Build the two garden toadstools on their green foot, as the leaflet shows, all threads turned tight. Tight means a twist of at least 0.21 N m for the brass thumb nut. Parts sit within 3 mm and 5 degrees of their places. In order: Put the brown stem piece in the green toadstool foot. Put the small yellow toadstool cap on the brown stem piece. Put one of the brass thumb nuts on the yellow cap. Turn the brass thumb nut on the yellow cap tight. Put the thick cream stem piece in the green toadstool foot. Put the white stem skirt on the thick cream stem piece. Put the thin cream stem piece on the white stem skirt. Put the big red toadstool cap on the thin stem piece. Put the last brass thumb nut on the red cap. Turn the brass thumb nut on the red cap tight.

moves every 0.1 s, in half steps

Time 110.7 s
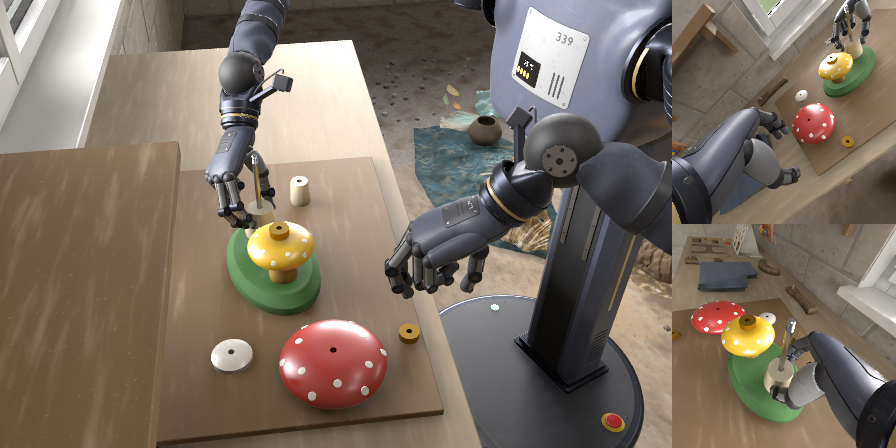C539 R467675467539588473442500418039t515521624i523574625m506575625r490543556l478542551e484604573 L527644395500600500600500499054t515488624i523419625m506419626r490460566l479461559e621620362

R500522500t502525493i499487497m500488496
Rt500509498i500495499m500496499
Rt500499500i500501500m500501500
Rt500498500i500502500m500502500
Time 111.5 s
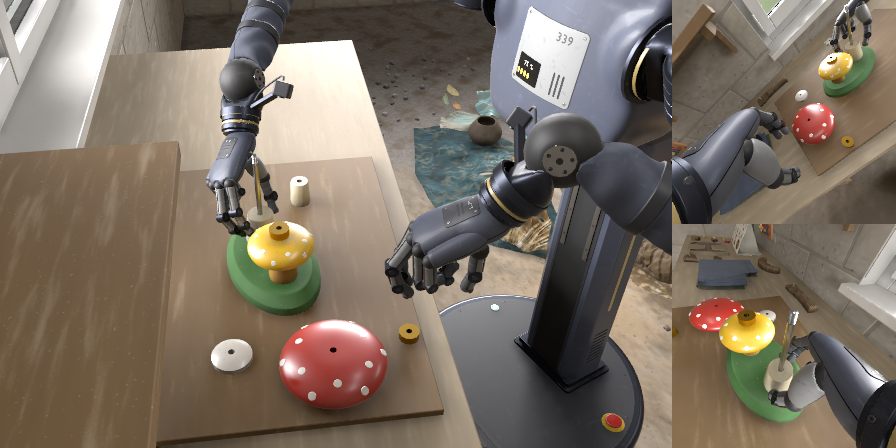C539 R467676467538588472442500418057t515511624i524583625m506584625r490542558l478541553e483606572 L528644395500600500600500499054t515488624i523419625m506419626r490460566l479461559e621620362

Rt500494500r500498507l501498505
Rr500500504l500499503
Rr500500504l500500503
Rl500500502
Rr500500502
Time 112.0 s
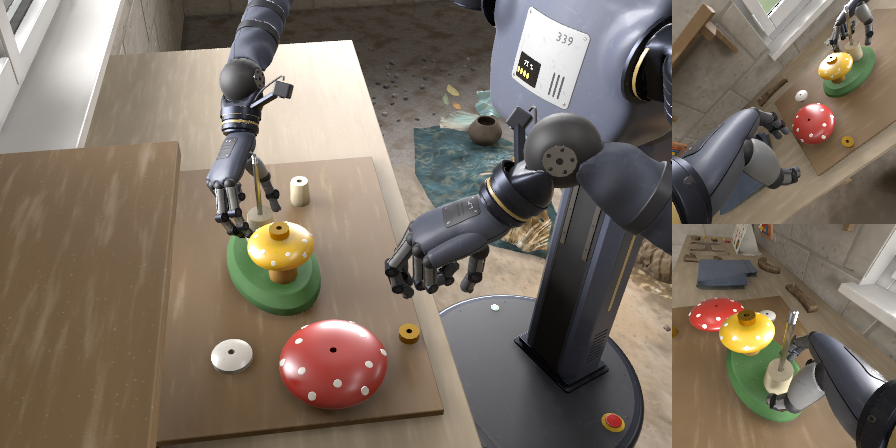C539 R467676467538588473442500418062t515508624i524585625m506585625r490541564l478540558e483606572 L528644395500600500600500499054t515488624i523419625m506419626r490460566l479461559e621620362

Rr500500502l501500501
Rl501500501
R497500503r500499501
R482492513l500499501
R465482527
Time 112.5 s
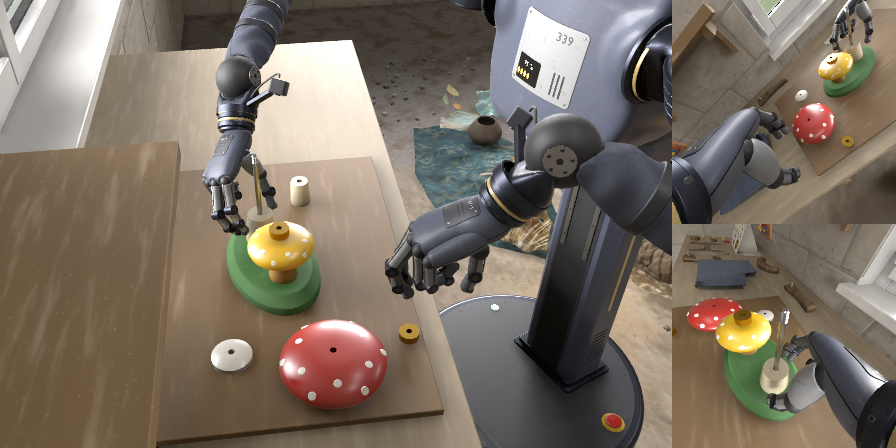C539 R464675469538588473442500418062t515508624i524585625m506585625r490540566l479539559e484606573 L528644395500600500600500499054t515488624i523419625m506419626r490460566l479461559e621620362

R453468534e511498522
R450458534e510490518
R459462516501502502500
R468474493504506505500
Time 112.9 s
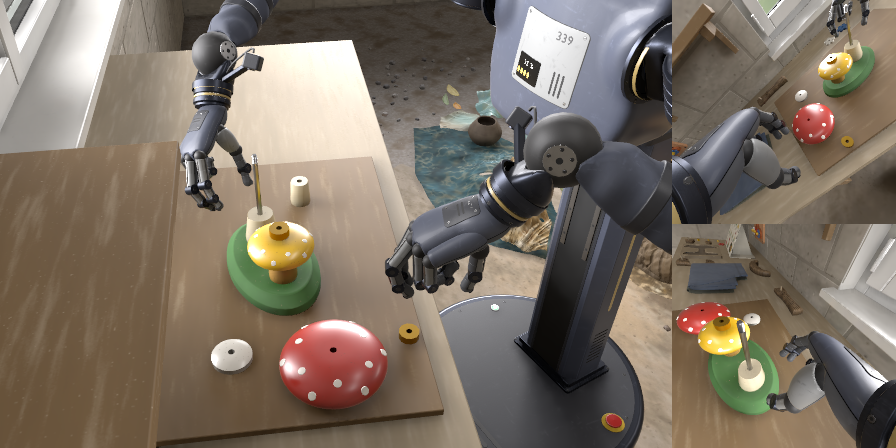C539 R455668474537589472441500419062t515508624i524585625m506585625r490540566l478539559e485605576 L528644396500600500600500499054t515488624i523419625m506419626r490460566l479461559e621620362

R468484462506510508500
R466494434509514511500
R468498412512518514500
R472500401513522515500
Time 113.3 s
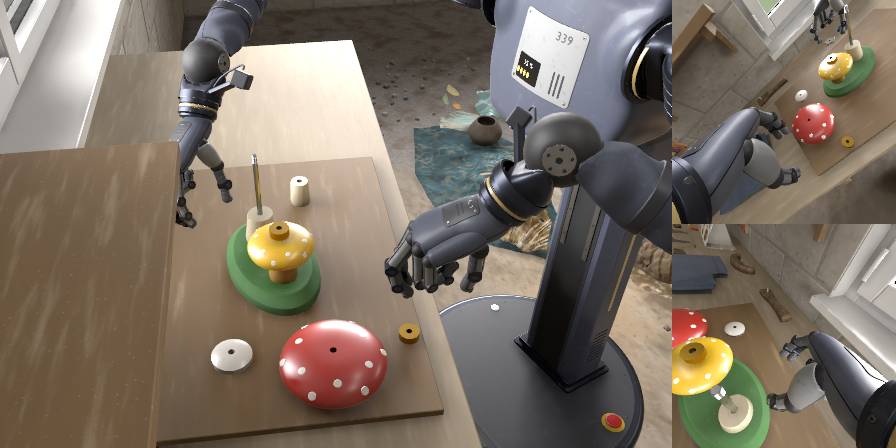C539 R447667459527593476432500426062t515508624i524585625m506585625r490540566l478539559e480599563 L527644396500600500600500499054t515488624i523419625m506419626r490460566l479461559e621619362

R481500396516522516500
R491502393516522516500
R501504392516522516500e503480370
R513508393514522514500e513490369
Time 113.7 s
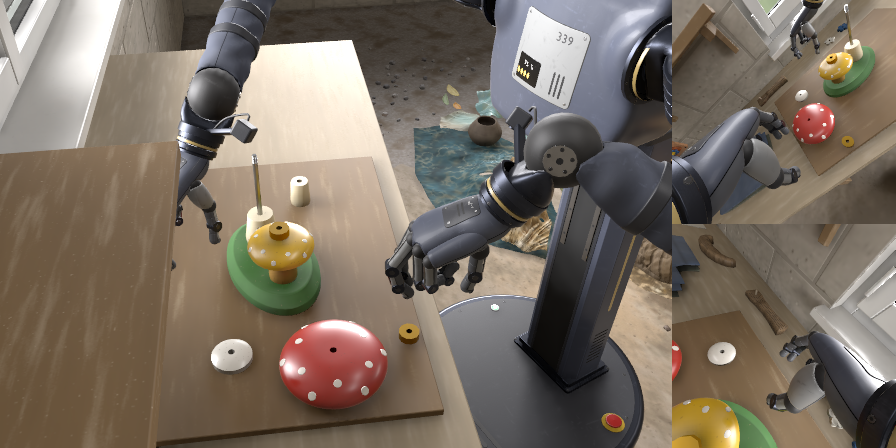C539 R446668436514598484421501438062t515508624i524585625m506586625r490540566l478539559e479592535 L528644395500600500600500499054t515488624i523419625m506419626r490460566l479461559e621620362

R525514396516524513500
R537520401517522514500e531514375
R551526411516520513500e531540393
R558530426516520510500e536544405
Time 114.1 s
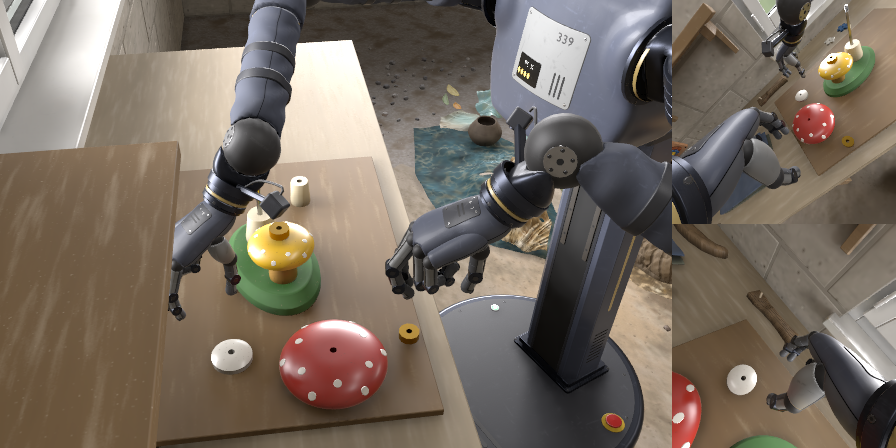C539 R454673416503600495412500452062t515508624i524585625m506586625r490540566l478539559e485595509 L528644395500600500600500499054t515488624i523419625m506419626r490460566l479461559e621620362

R549526449512516508500e534530425
R536518468507510505500
R520510486504506502500
hold
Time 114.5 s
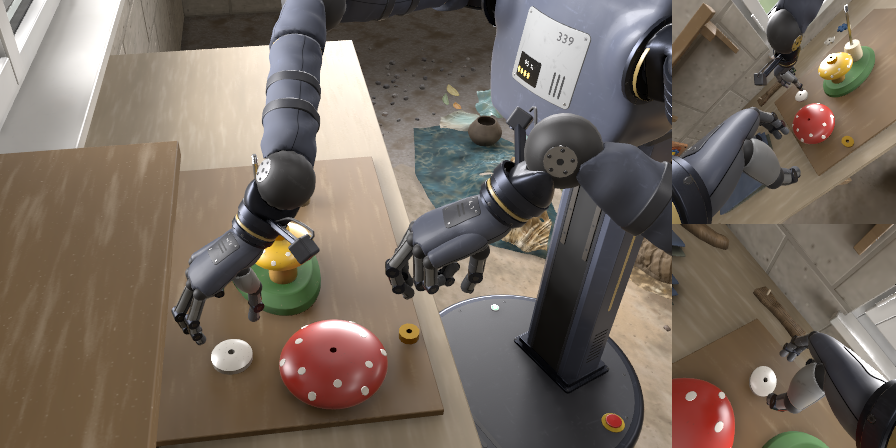C539 R461676410500600500409500459062t515508624i524585625m506586625r490540566l478539559e491600497 L528644395500600500600500499054t515488624i523419625m506419626r490460566l479461559e621620362

hold
hold
R500500500
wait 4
Ri500501500m500499500
Rt500495501i498506501m500489498
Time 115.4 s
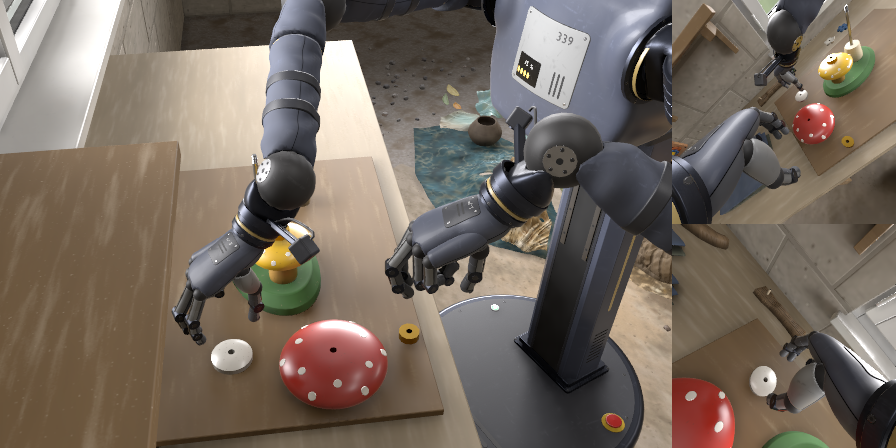C539 R460676410500600500409500458062t515508624i524585625m506585625r490540566l478539559e491600497 L528644395500600500600500499054t515488624i523419625m506419626r490460566l479461559e621620362

Rt500488500i495513500m499467479
Rt500483499i494517499m500462461
Rt500486498i494513498m501475457
hold
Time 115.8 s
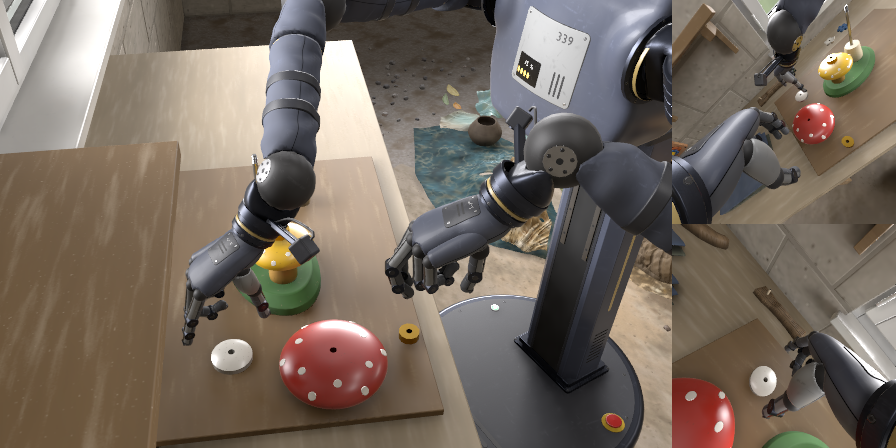C539 R461676410500600500409500458069t515491624i517604624m506545587r490540566l478539559e491600497 L528644395500600500600500499054t515488624i523419625m506419626r490460566l479461559e621620362

hold
Rm500500496
hold
hold
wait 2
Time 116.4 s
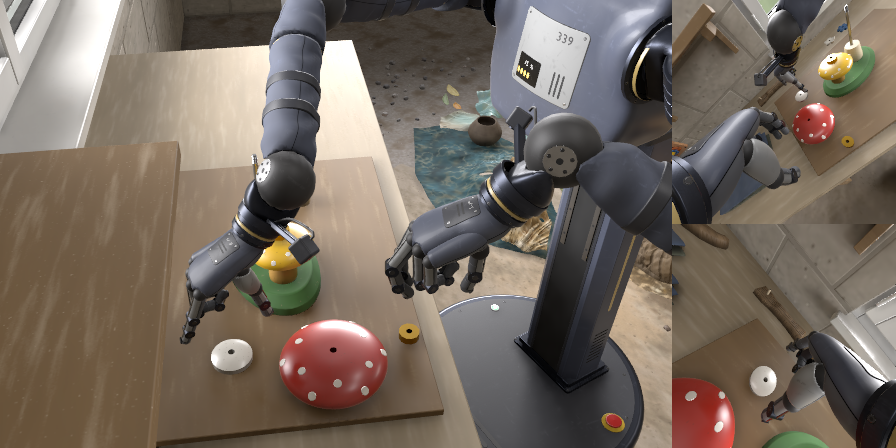C539 R460676410500600500409500458071t515488623i515604624m506544574r490540566l478539559e491600497 L528644395500600500600500499054t515488624i523419625m506419626r490460566l479461559e621620362

R500520500t500509501i499496501e498520501
R500540500t500516501i499488501e497542500
R500550500t500514501i500488501
R500550500t500505500i500491499
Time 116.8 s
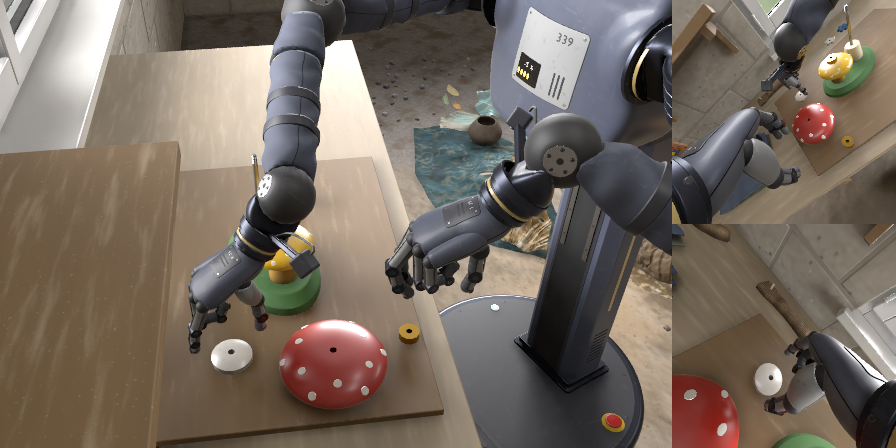C539 R460683410500600500409500458051t515502624i515592626m506544574r490540566l478539559e491606497 L528644395500600500600500499054t515488624i523419625m506419626r490460566l479461559e621620362

R503544500t500505500i501500500
R501534502t501516500i501489501m500500498r500500498l501501498
R498520501t500505500i500495500m500500499r500500499l501500500
Rt500510500i500488499m500500498r500501498l500500499
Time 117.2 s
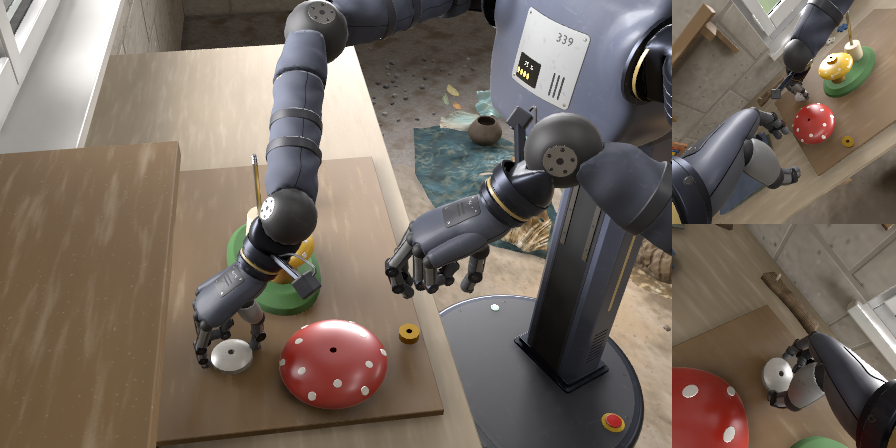C539 R461690410500600500409500458036t515513625i516583626m506544573r490540565l479539558e492611495 L528644395500600500600500499054t515488624i523419625m506419626r490460566l479461559e621620362

R500500500t500491500i500505499m500500501r500500501l500500501
Ri500507500
Rt500491499i500508499
Rt500498500i500502500
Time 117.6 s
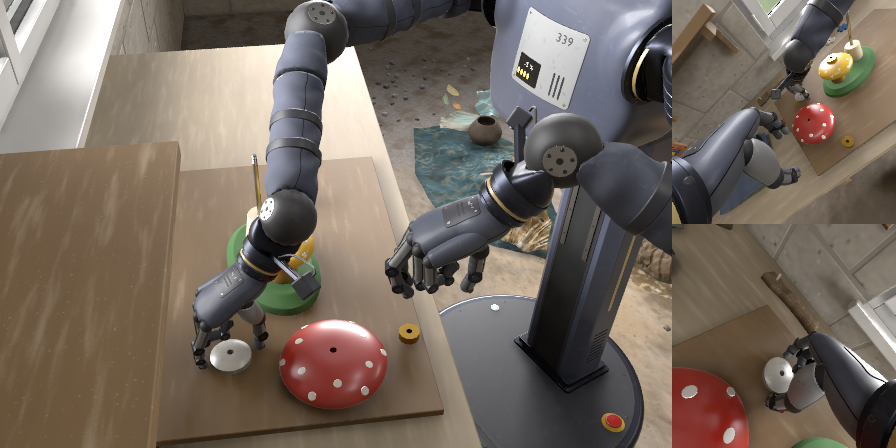C539 R461691410500600500409500458047t515505624i515588626m506544574r490540566l479539559e492611495 L528644395500600500600500499054t515488624i523419625m506419626r490460566l479461559e621620362

hold
Rt500501500
R500502500
hold
R500500500t500505500i500496500
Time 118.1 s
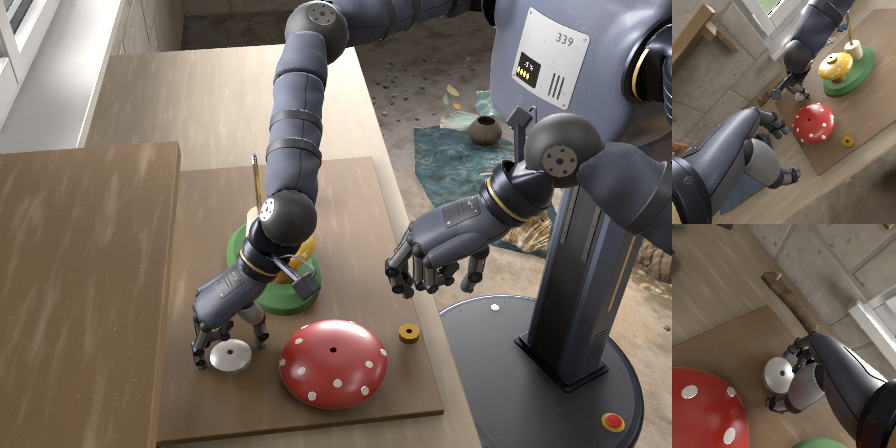C539 R461691410500600500409500458046t515505624i515588626m506544574r490540566l479539559e492612495 L528644395500600500600500499054t515488624i523419625m506419626r490460566l479461559e621620362

hold
Ri500496500
Rt500504500i500496500
Rt500504500i500496500
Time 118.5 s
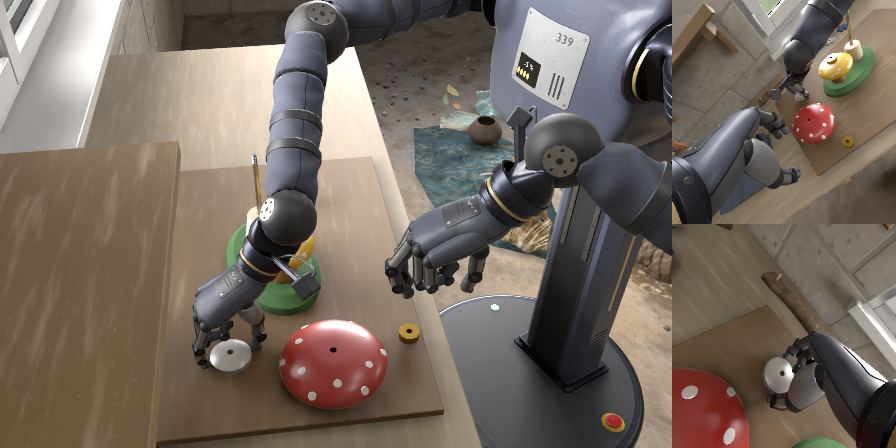C539 R461691410500600500409500458038t515510624i515583626m506544574r490540566l479539559e492612495 L528644395500600500600500499054t515488624i523419625m506419626r490460566l479461559e621620362

Rt500504500i500496500
Rt500503500i500496500
Rt500501500i500497500
R501500502t500506499i500493499m500500497r500501498l500500498
Rr500500497
Rt500508499i500492499m500500497r500500497l501500497
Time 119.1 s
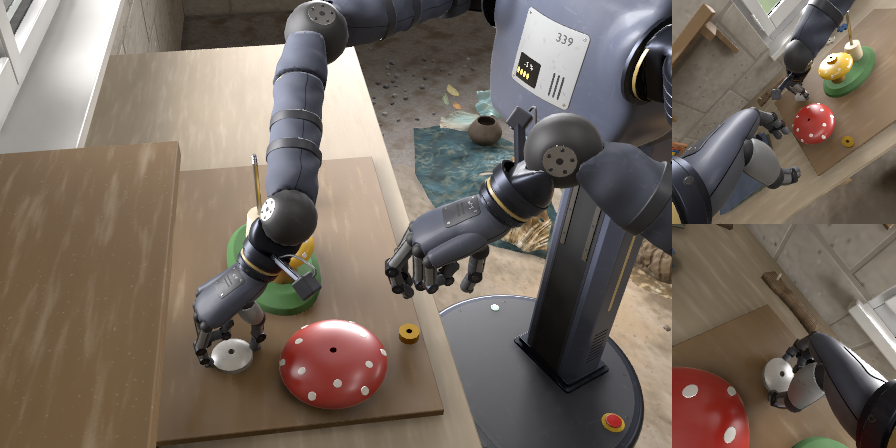C539 R461691410500600500409500458035t515513624i515580625m506544572r490541565l479539558e492612495 L528644395500600500600500499054t515488624i523419625m506419626r490460566l479461559e621620362

Rm500500497r500500497
R500502500m500500497r500500497l501501498
Rm500500497r500500497l500500498
hold
Ri501493500m500500497r500501498l500501498
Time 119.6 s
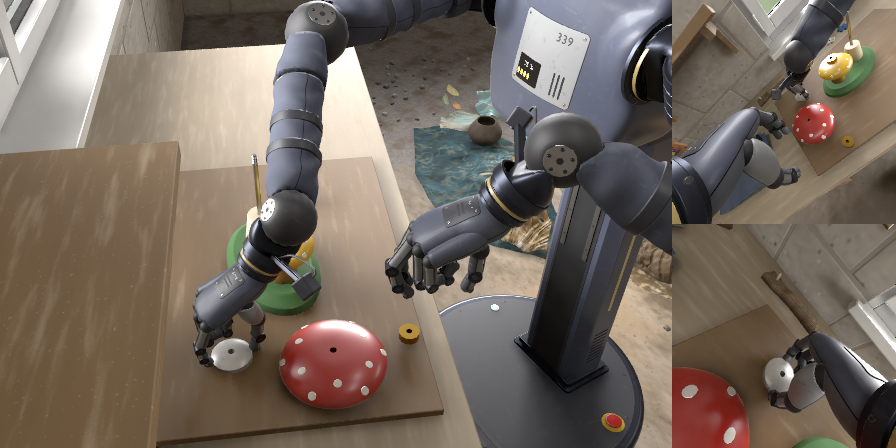C539 R461691410500600500409500458034t515513624i514580625m506544567r490540560l479539554e492612495 L528644395500600500600500499054t515488624i523419625m506419626r490460566l479461559e621620362

hold
hold
R500480503t500508500m500500499r499501499l500501499
R501456507500498500500
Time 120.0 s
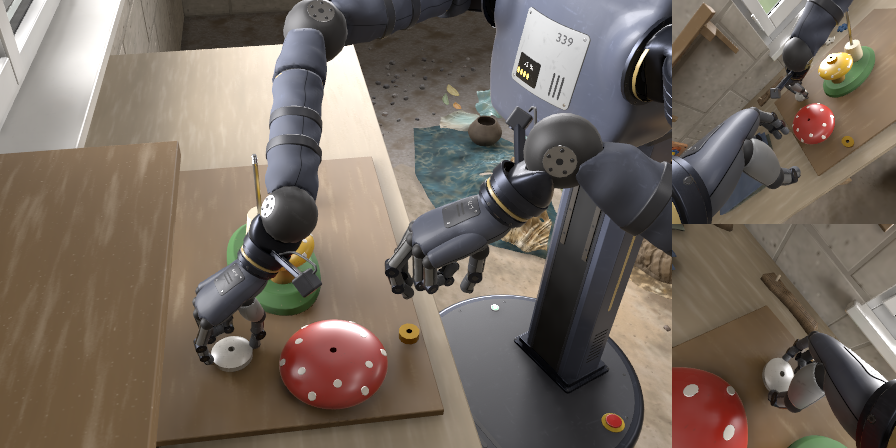C539 R461688410500600500409499458034t515513624i515580626m506544565r490542558l479541553e491611496 L527644395500600500600500499054t515488624i523419625m506419626r490460566l479461559e621620362

R501434520500494500500
R504420536500490500500e473438551
R504410546500488500500e473428561
R505410550502488499500e477434566
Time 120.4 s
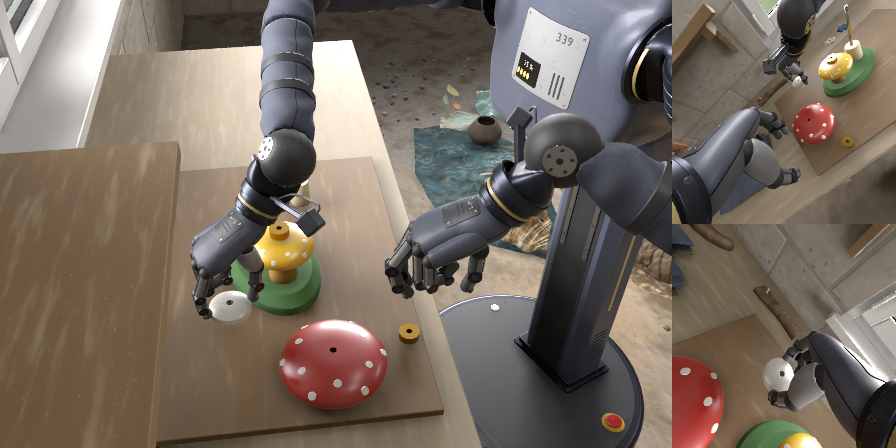C539 R461671418499600500413499452034t515513624i515580626m506544565r490542558l478541552e486598506 L528644395500600500600500499054t515488624i523419625m506419626r490460566l479461559e621620362

R508412553502488499500e481440571
R508414556500486500500e485444575
R507418562500486500500e490446581
R508424569502488499500
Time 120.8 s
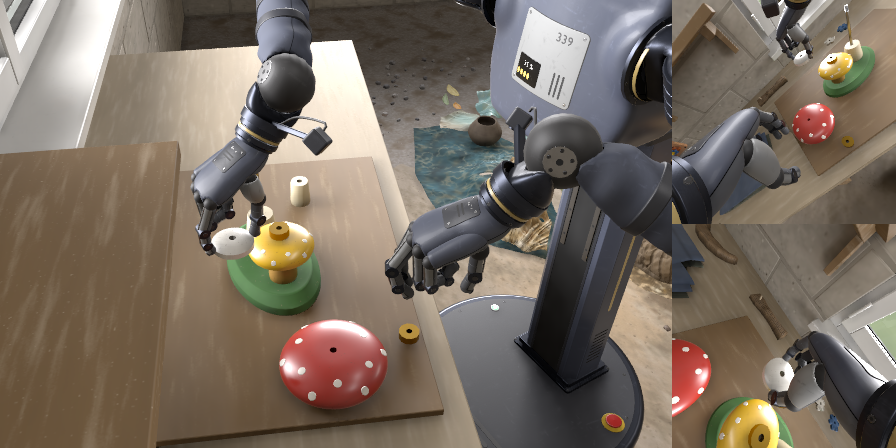C539 R463652431499600499418499443034t515513624i515580626m506544565r490542558l478541552e482586522 L528644395500600500600500499054t515488624i523419625m506419626r490460566l479461559e621620362

R510430575500488497500
R511436579500486497500
R509448586502486499500
R510460590502488499500e509482599
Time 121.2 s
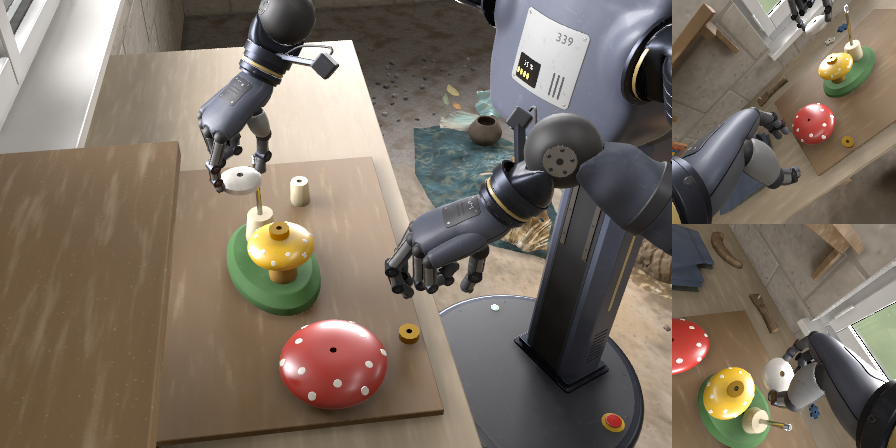C539 R465640449499600499424499435034t515513624i515580626m506544565r490542558l478541552e482579543 L528644395500600500600500499054t515488624i523419625m506419626r490460566l479461559e621620362

R512478589500490500500e512492596
R511494582500490500500e513506588
R507508562502492499500
R504512539502494499500
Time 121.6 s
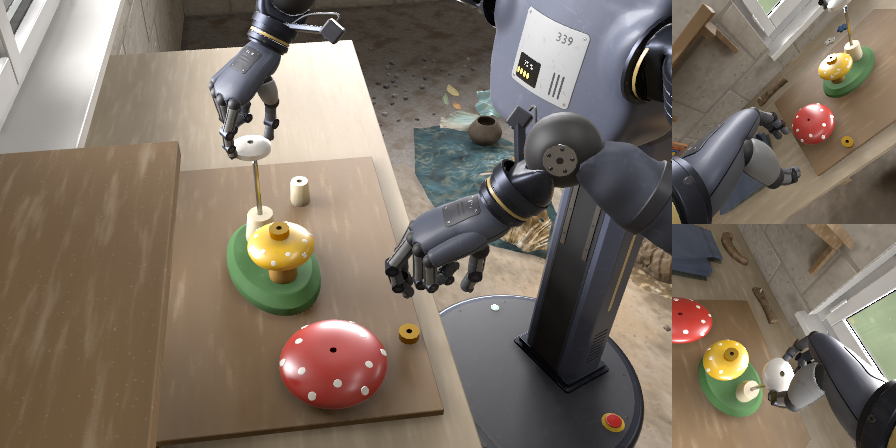C539 R467639465500600499428499430034t515513624i515580626m506544565r490542558l478541552e485580562 L528644396500600500600500499054t515488624i523419625m506419626r490460566l479461559e621620362

R501508520
hold
hold
hold
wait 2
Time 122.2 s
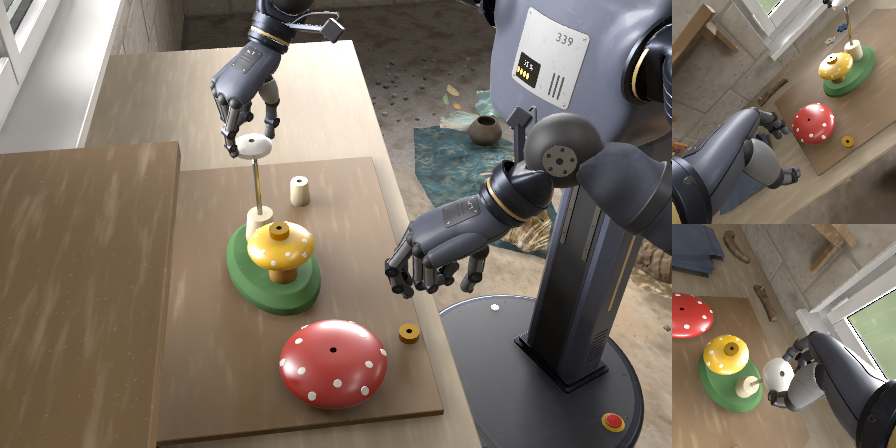C539 R468640467500600500429500430034t515513624i515580626m506544565r490542558l478541552e485581565 L528644395500600500600500499054t515488624i523419625m506419626r490460566l479461559e621620362

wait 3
R502502499
R503506497
R503508497
R502510499
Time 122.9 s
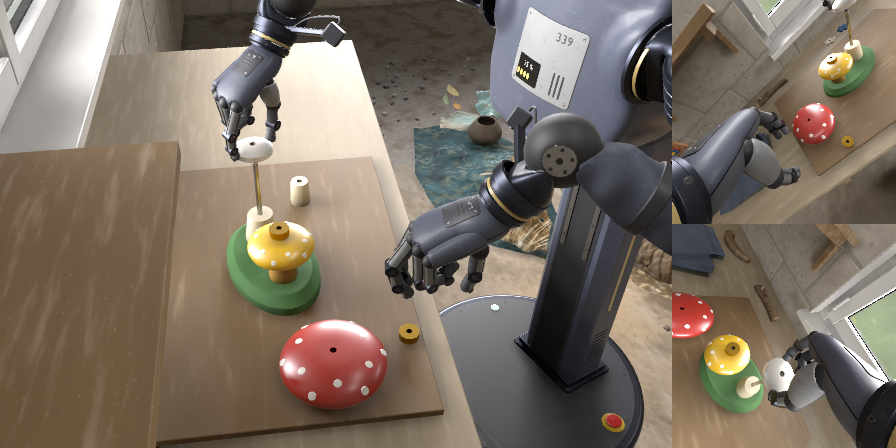C539 R468641466500600500429500430034t515513624i515580626m506544565r490542558l478541552e485581564 L528644395500600500600500499054t515488624i523419625m506419626r490460566l479461559e621620362

R501512502
R501512502
R500510500
R500510500
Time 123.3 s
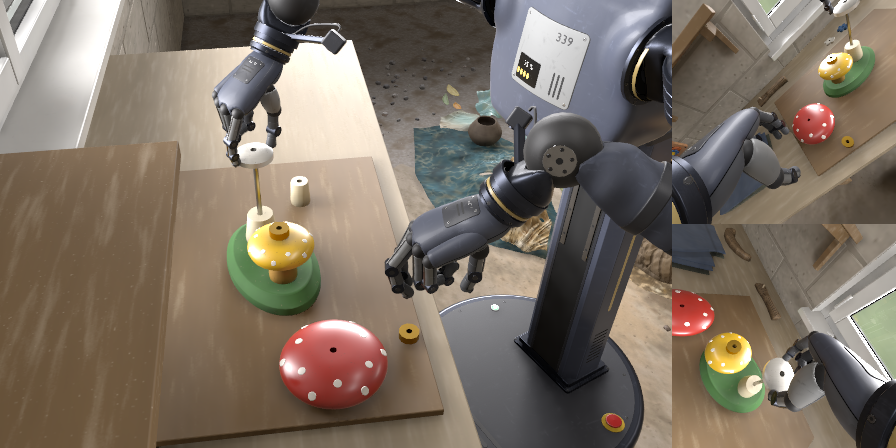C539 R468644466500600500429500430034t515513624i515580626m506544565r490542558l478541552e484582564 L528644395500600500600500499054t515488624i523419625m506419626r490460566l479461559e621620362

R502510499
R500510500
R500508500
hold
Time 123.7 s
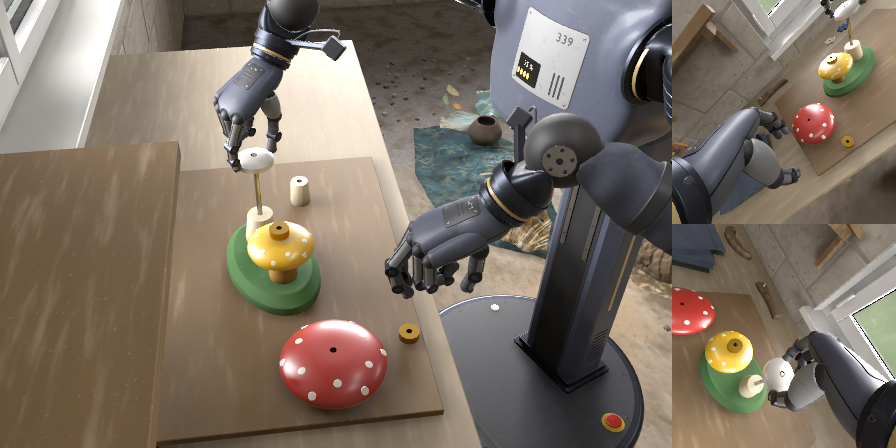C539 R468646466500600500429500430034t515513624i515580626m506544565r490542558l478541552e484583564 L528644395500600500600500499054t515488624i523419625m506419626r490460566l479461559e621620362

hold
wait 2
R498504501496500495500
R498510501491500492500
R498514504488500489500
